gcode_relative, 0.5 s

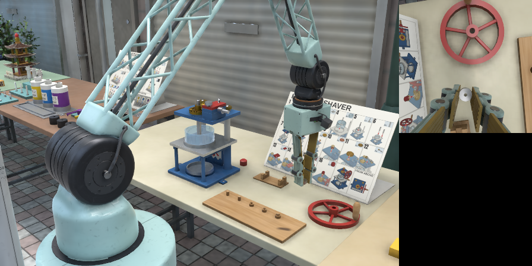R -70 -699 76, 0 -1 -100, 30 96 -1, 23. Base. Camera -679 415 686, 65 -68 -35, -73 -68 -3

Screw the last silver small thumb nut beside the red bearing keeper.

G91 G1 X81.8 Y20.4 Z94.7 A-0.1 B-0.2 C34.8 S0.0
